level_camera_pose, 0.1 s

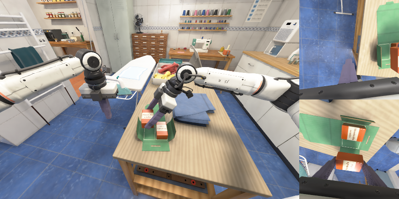R -7 356 324, -50 87 0, 1 0 -100, 88. L -197 352 335, 0 100 0, 100 0 2, 0. Base. Camera 1314, 0 61 80, 100 0 0
R498589331450587500501500400088 L451588334500600500600500502000 B500500500

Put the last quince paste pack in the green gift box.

R498589331450587500501500400083 B500500486
